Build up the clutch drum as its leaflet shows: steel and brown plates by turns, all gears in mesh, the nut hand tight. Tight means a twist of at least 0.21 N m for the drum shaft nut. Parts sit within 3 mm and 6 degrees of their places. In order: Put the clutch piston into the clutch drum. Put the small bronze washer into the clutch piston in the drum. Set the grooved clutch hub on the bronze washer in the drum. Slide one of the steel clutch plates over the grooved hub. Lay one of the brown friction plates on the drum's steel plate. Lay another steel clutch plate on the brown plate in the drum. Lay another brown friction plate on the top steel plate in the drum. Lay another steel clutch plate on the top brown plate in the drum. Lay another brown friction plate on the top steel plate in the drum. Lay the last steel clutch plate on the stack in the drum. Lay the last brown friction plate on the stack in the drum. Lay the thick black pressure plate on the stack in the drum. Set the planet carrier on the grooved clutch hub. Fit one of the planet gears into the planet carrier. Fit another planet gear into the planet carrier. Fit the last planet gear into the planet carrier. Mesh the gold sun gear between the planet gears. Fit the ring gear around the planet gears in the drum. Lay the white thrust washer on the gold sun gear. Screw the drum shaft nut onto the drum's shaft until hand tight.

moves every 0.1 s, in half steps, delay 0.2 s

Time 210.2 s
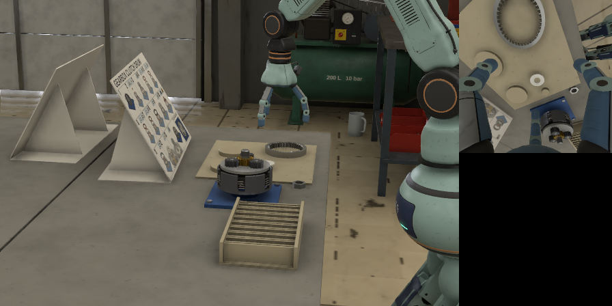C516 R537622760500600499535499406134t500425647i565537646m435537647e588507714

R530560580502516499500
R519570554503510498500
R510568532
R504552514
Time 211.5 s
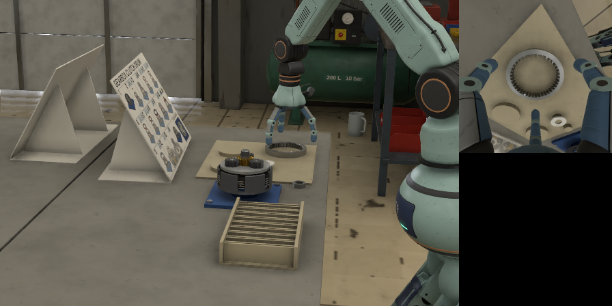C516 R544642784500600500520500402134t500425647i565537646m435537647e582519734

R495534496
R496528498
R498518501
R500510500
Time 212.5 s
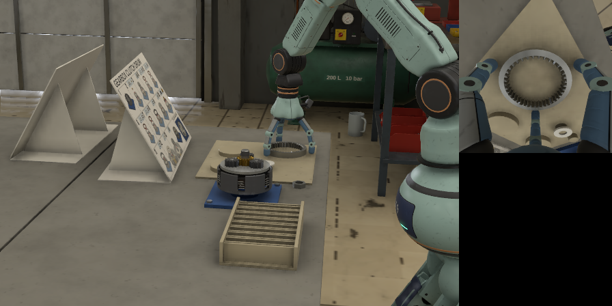C516 R543650783500600499519499402134t500425647i565537646m435537647e578524737

Rt500507500i491495500m509495500
Rt500495500i501500500m501500500
Rt500499501i495497501m506497501
Rt500504501i489494501m511493501
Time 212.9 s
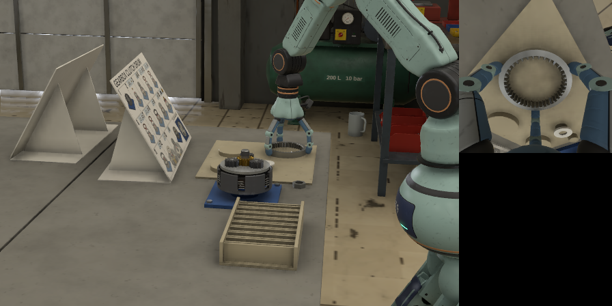C516 R543651783500600499519499402115t500434647i556533646m443533646e578524737

Rt500508501i486492501m515492501
hold
Rt500507501
R500496500
R500480500
R499458498i487494501
R497428490
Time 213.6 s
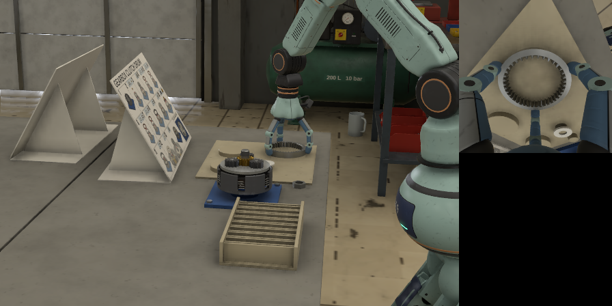C516 R543650783500600499519499402114t500433648i556531647m444531647e578524737

R493404476
R480412444500498500500
R468434412500494500500
R461454393500494500500
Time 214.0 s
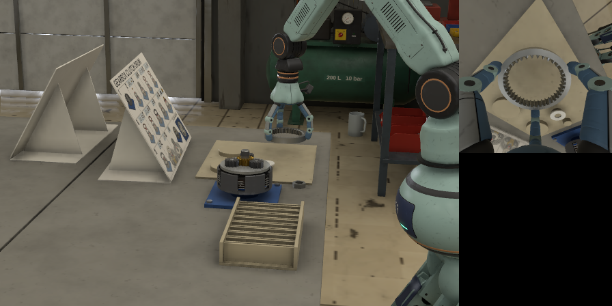C516 R542636780500600500519500402114t500433648i556531647m445531647e583516731

R460464386500494500500
R460468386497494499500
R459468385497494499500
R460470386498494501500
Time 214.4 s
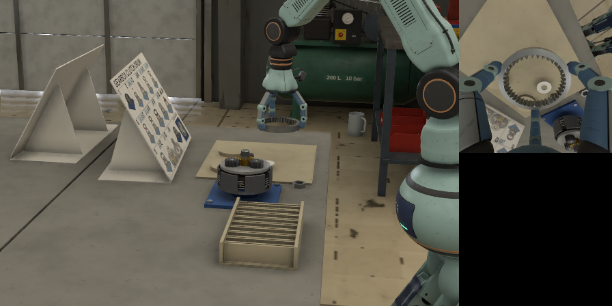C516 R535626759500600501523501403114t500433648i556531647m445531647e587508716

R459470385498494501500
R459472382498494501500
R458476383498494501500
R459484385497494499500
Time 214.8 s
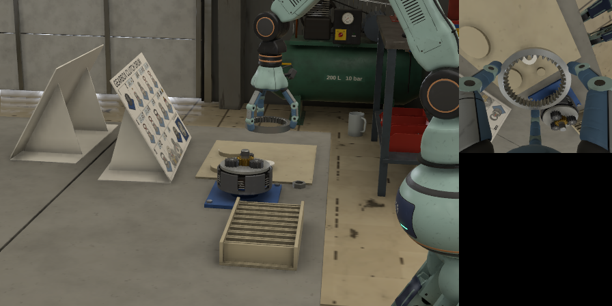C516 R527619734500600500527500404114t500433648i556531647m445531647e589504705

R458488383497494499500
R461494388498494501500
R464500398498494501500
R472518426i486495501m513494501
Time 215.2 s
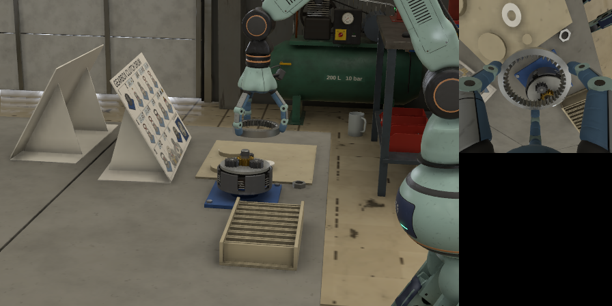C516 R518616709500600500532500405114t500433648i556531647m445531647e589504697

R482536455
R492538479
R499528494
R500514500
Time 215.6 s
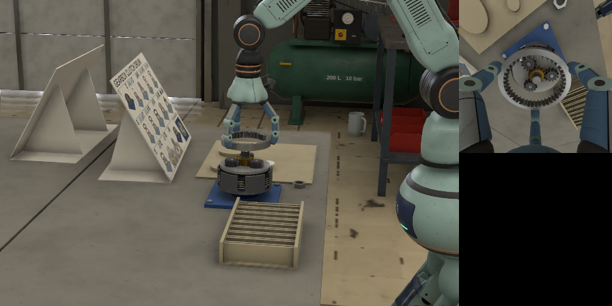C516 R513620692500600500534500406114t500433648i555531647m444531647e583507692

hold
R500498500
hold
hold
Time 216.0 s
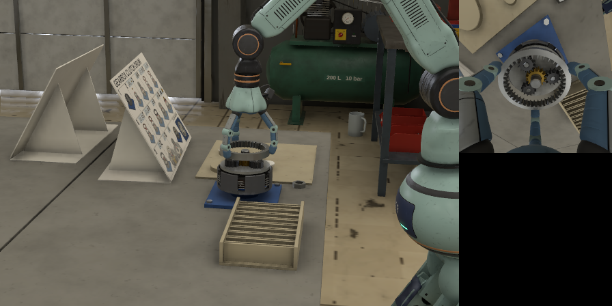C516 R513624691500600500534500406114t500433648i555531647m444531647e581508692

R502500499500498500500
R502504499
R501508497
R501508497500498500500
R502508499
R502508499
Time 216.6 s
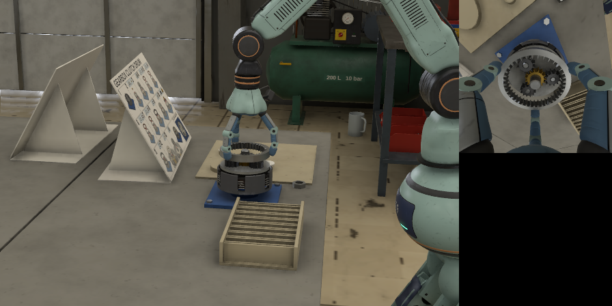C516 R513625691500600500535500406114t500433648i555531647m444531647e580508692

R502508499
R500508500
R500508500
R500508500
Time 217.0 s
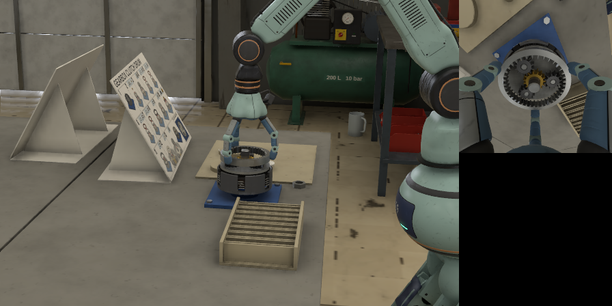C516 R513627691500600500536500407114t500433648i555531647m444531647e579509692

R500508500
R500508500
R500506500
hold
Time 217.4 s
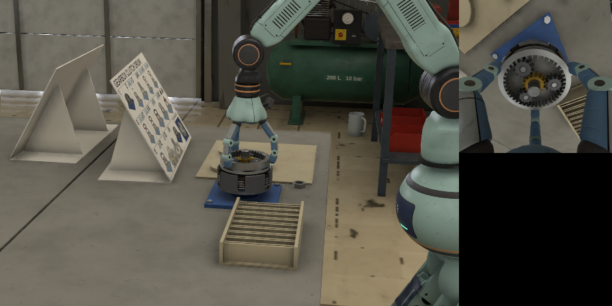C516 R513630691500600500536500407114t500433648i555531647m444531647e578510692

hold
R500502500t500504501i494497501m507497501
Rt500501500i500500501m501500500
Rt500498500i502501500m498501500
Rt500496500i503502500m496502500
Rt500493500i506504500m494504500
Rt500495500
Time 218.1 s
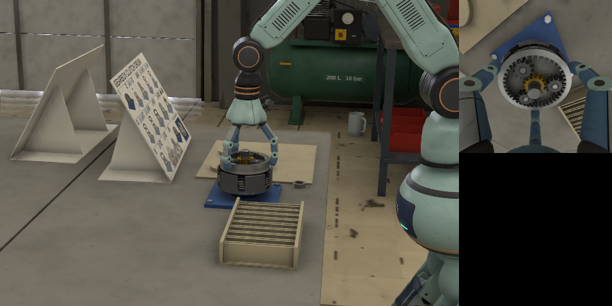C516 R513631691500600500536500407118t500431648i557532647m443532647e577510692

Rt500498499i504503499
Rt500501499
hold
hold
R500482500t500513500i490494500m510495500
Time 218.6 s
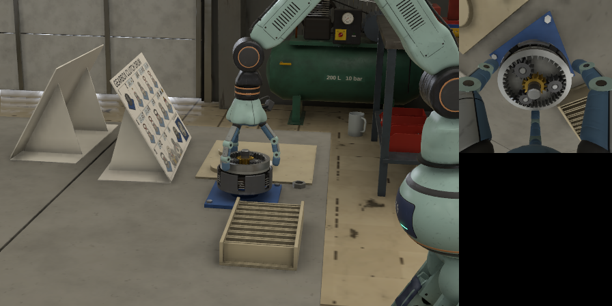C516 R513631691500600500536500407130t500427647i563536647m437536647e577510692

R502460503i489494500
R506436517i489494500m510495500
R512428539t500492500i490494500m509494500
R521458574i489494500m510494500
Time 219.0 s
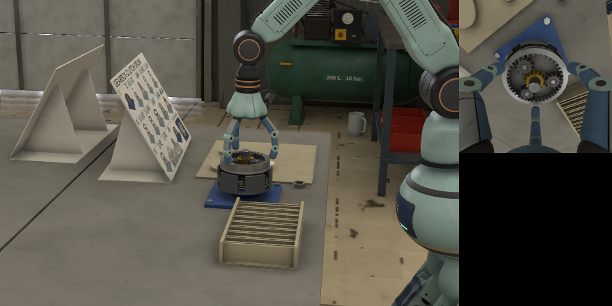C516 R513625691500600500536500407109t500438647i554531647m446532647e580509692

R531494605i489494500m510494500
R533516618i490494500m510494500
R535522621i490494500m510494500
R536526618t500507500i499499500m501499500
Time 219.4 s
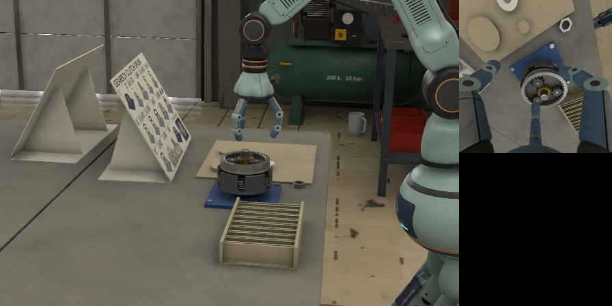C516 R518618709499600499536499407098t500429647i542525647m456525647e587505696

R533530613t500515500i495497499m505497499
R529548599t500512500i496498500m505498500
R523566582t500517500m505498500
R516572553t500514499m503498500
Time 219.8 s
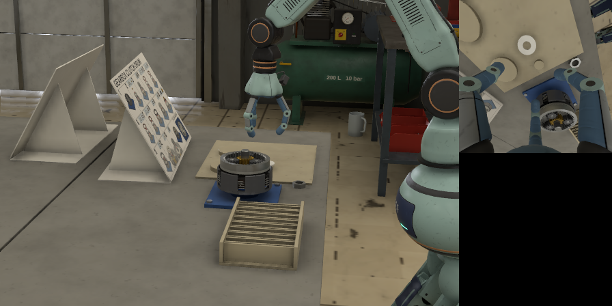C516 R525624734499600499536499407081t500439647i536521646m463521647e586506705

R510566532t500512500m501499500
R504550514t500512500
R501534506t500502500i495497499m505497499
R501520502t500504500i500499500m501500500
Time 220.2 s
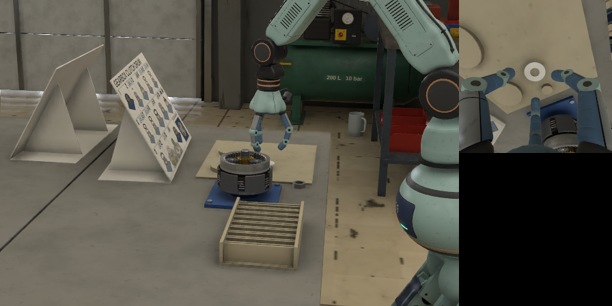C516 R528639744500600499536499407065t500455647i533519647m467519647e579512714

Rt500503499i497498499m503498499
Rt500508498i494496498m506496498
Rt500502500i502501500m498501500
hold
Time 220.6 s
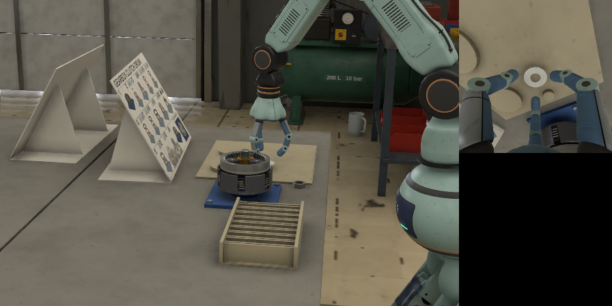C516 R528642745500600499536500407057t500461646i530517646m470518646e576514715

hold
R499516498502500499500
R498532497
R498538497
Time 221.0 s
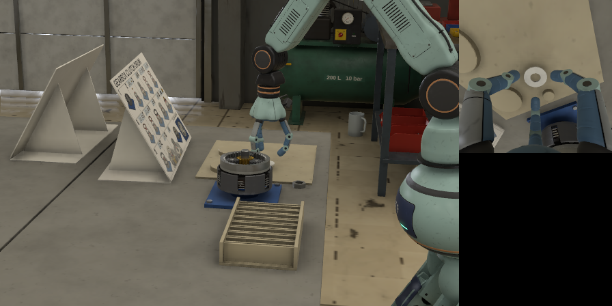C516 R528642745499600500536500407059t500462646i532518646m468519646e576514715

R497530499500502500500
R500516500
R500504500500500500500
hold
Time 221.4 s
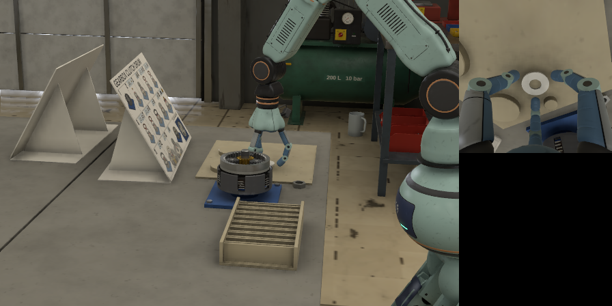C516 R527649744500600500535500406060t500462647i533518646m467519646e572518717

hold
Rt500506500i495498500m505497500
Rt500512500i490495500m510494500
Rt500512500
Rt500507500
Rt500502499i497498499m503498499
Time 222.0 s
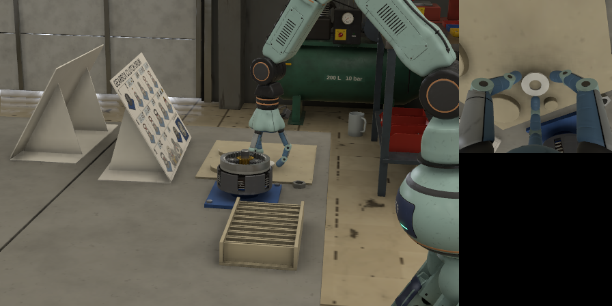C516 R527649744500600500535500406050t500467647i529517646m471516646e572518717

Rt500503497i494496497m506497497
R500498500
R500480500t500504498
R500456500i495498498
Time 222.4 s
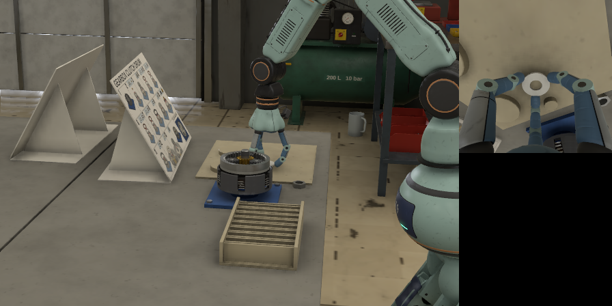C516 R527649744500600500535500406045t500470647i526515647m474515647e572518717

R498428492500498500500
R493410481500494500500
R486416453500486500500
R479434426499478498500
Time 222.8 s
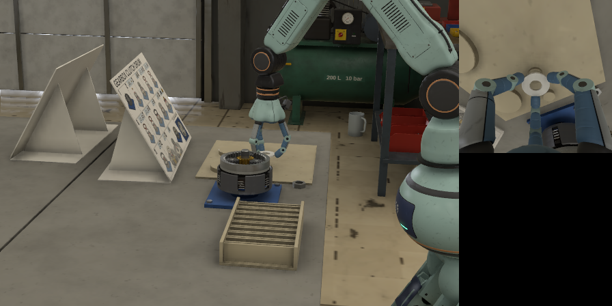C516 R527640744500600500536500407044t500470646i526515646m474515646e577514714

R474448410499474498500
R471460405500472500500
R469466402500470500500
R470470399499470498500
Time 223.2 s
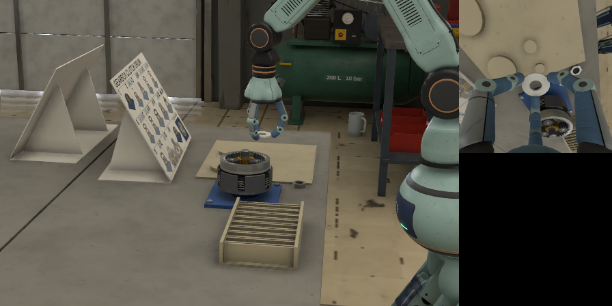C516 R523625730500600501549500413044t500470646i526515646m474515646e585507704

R470480399497470499500
R470490399497470499500
R473498409498474501500
R477504427498480501500
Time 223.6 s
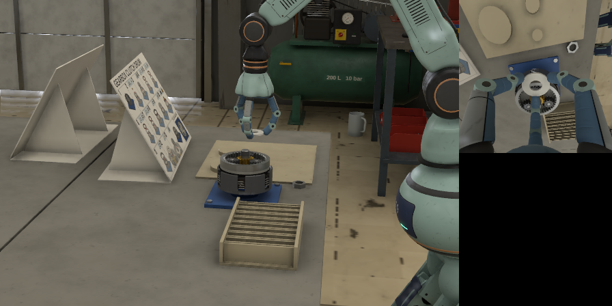C516 R517618708500600501567501426044t500470646i526515646m474515646e586505697

R488514456497488499500m504496499
R493522481
R499516494498498501500
R500506500
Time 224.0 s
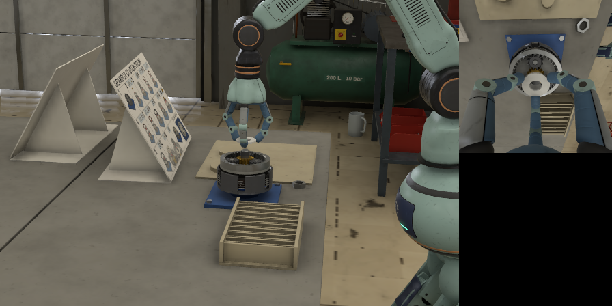C516 R513619692501600501578500437044t500470646i526515646m474515646e583507692

hold
hold
hold
R500502500m506497498
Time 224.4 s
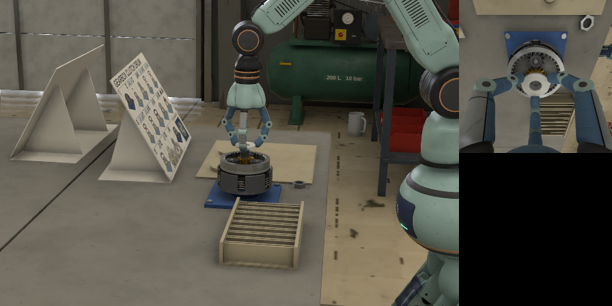C516 R513621692500600500578500438044t500470646i526515646m473514646e582507692

R500508500
R500510500
R501510502
R501510502
R500512500
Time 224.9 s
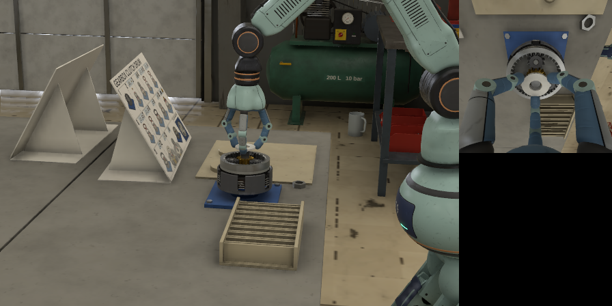C516 R513623692500600500578500438044t500470646i526515646m474515646e581508692

R499512498
R500512500
R501512502
R501512502
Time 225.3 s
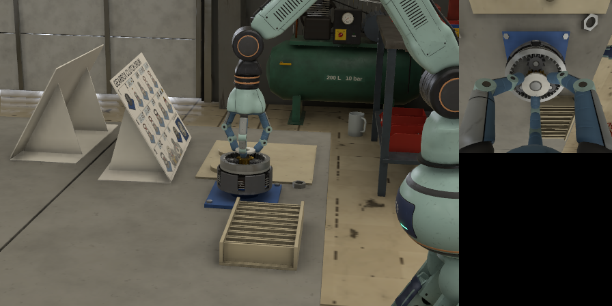C516 R513625692500600500578500438044t500471646i526515646m474515646e580508692

R500512500
R500512500
R500508500
hold
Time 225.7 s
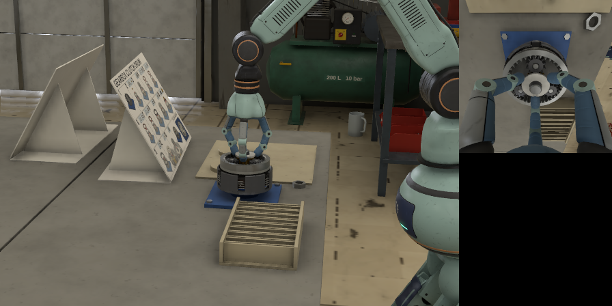C516 R513628692500600500578500438044t500471646i526515646m474515646e579509692

hold
Rt500502500i498498500m503499499
Rt500501500i500500501m501500500
Rt500498500i502501500m498501500
Rt500496500i503502500m496502500
Rt500496500i503502499
Rt500497500
Rt500497500i502501500m498501500
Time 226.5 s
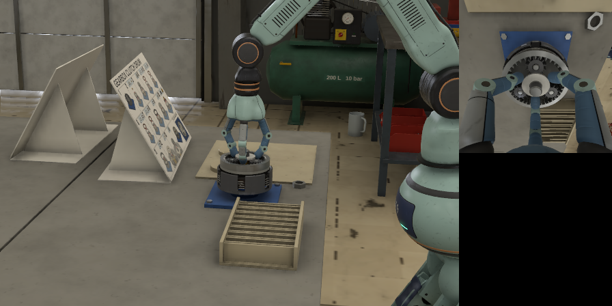C516 R513629692500600500578500438049t500468646i528516646m472516646e578510692

Ri502501501m498501500
hold
hold
Rt500499500
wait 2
R500480500t500504500i496497500m504498500
R504458502
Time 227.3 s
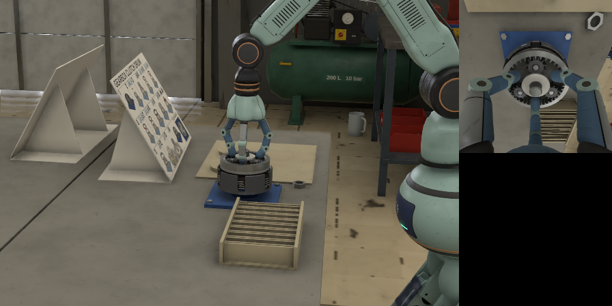C516 R513629692500600500578500438058t500463646i532518646m468518646e578510692

R524448513500504500500i496498500
R549452527500510500500t500504500i497498500m504498500
R569480540500514500500t500502500i496498499
R583514548500518500500t500502500i499499500
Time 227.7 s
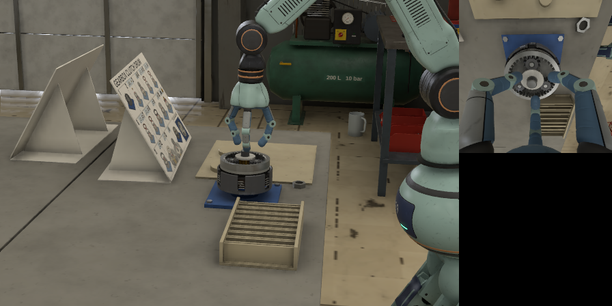C516 R516620694500600500577500436049t500467646i528516646m472516646e584506692

R589532551500518500500t500502499i496498499m503499499
R591538550501518497500t500499500i501501500m499500500
R580552543501514497500t500502500i496498499m503498499
R565568538502512499500t500504499i494497498m506497498
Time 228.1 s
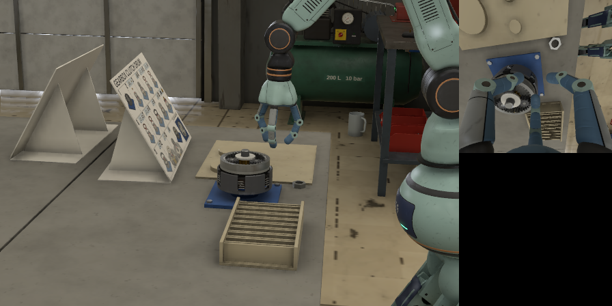C516 R534623704499600500568500427042t500470646i525514646m475515646e595501695

R544574527
R528572516500504500500t500499501i504502502m497502502
R516554507i506503502
R508534505
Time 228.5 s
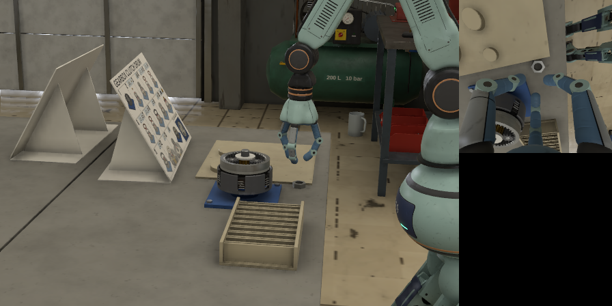C516 R546638711500600500563500422033t500473645i520512644m480512644e593502698

R504518502
hold
hold
hold
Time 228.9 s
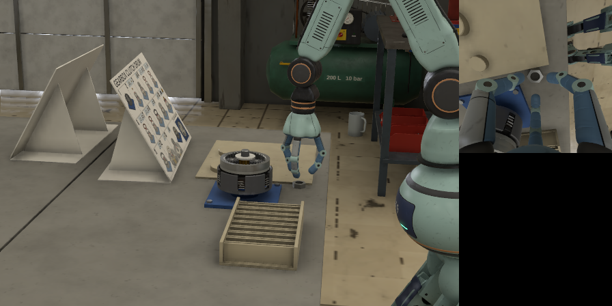C516 R548644712500600500562500422044t500471647i526515646m474515647e587505700

hold
R500520500
R500538500502500499500
R497540499
R499532498
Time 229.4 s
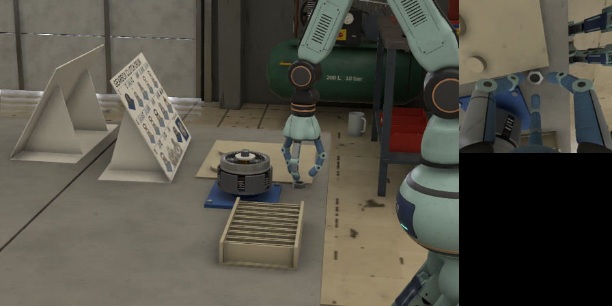C516 R548647712500600500562500422044t500471647i526515646m474515647e585506700

R502520499
hold
Rt500498501
hold
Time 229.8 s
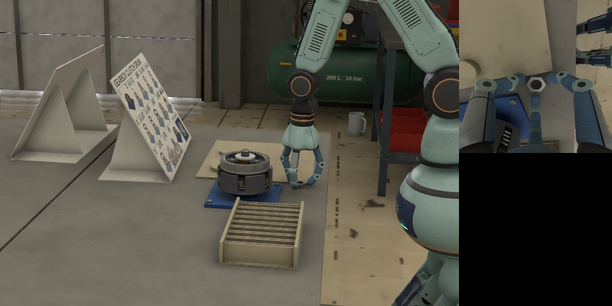C516 R547652712499600501562502422043t500472646i526515646m474515647e580509701

Rt500502501i497498500m503498499
R502504499t500501500i496498499m505497498
R502500499t500503499i493496497m508495497
R502500496t500504499i494497498m507496498
R500500493
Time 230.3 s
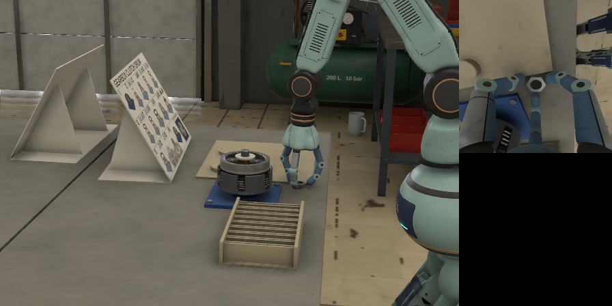C516 R547652712499600502562502422040t500471646i524514646m476514646e580509701

R498500492t500503500i497499500
R498500492t500503500i498499500m502499500
R499502491t500502500
R499504491t500500501i500500501m500500501
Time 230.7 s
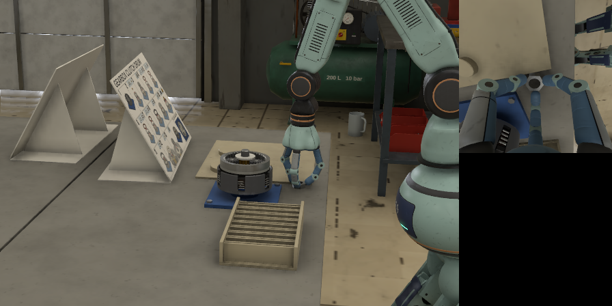C516 R548652711500600501562501422028t500475645i518511644m483510644e580509701

R499506494t500501500i500499500
R499506494
Ri499499500
Rt500501500
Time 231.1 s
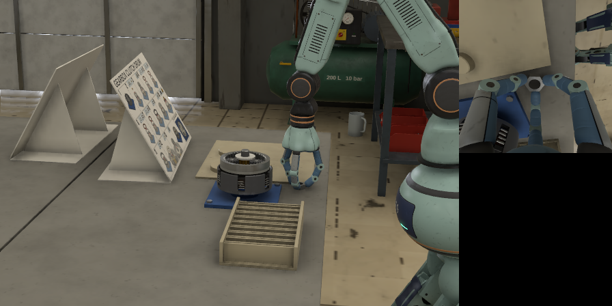C516 R547652710500600501562500422029t500476646i519511645m483510645e579510700

Ri500500501m499500500
Rt500500501i500501500
hold
Rm500500501
Ri502501501m497502501
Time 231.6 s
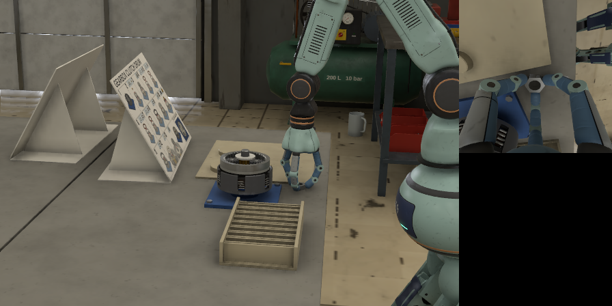C516 R547653709500600501562500422030t500476646i519512646m482510645e579510700

Rt500499500
Rt500502499i498498500m502499499
Rt500503499i496497499m505497499
Rt500504498i495497498m506497498
Rt500502499i497498499m503498499
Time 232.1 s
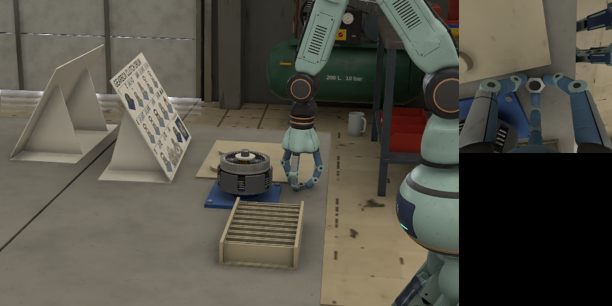C516 R547653709500600501562500422030t500476646i519512646m481511646e579510700

Rt500503499m503498499
hold
hold
hold
R500494500
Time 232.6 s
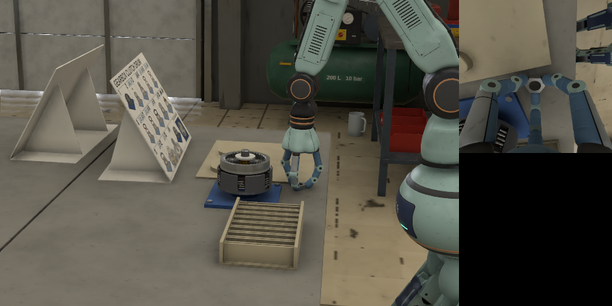C516 R547653709500600501562500422027t500477646i519511646m482510646e579510700

R500482500
R500460500
R500434500
R484410493500492500500
R464392482500480500500i496498498m504498498
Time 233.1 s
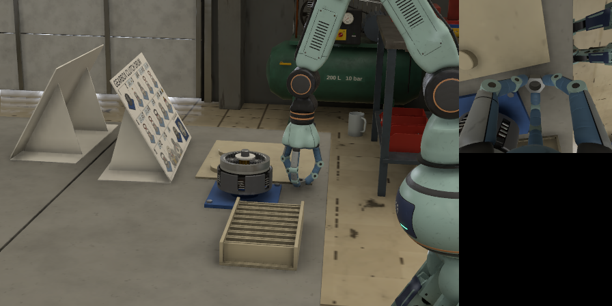C516 R547648709500600501562500422027t500477646i519511646m482510646e583507699

R440398471499466498500t500503499i495497498
R421408461499454498500t500504499m505497498
R405432454499450498500i495497498
R398458451500450500500
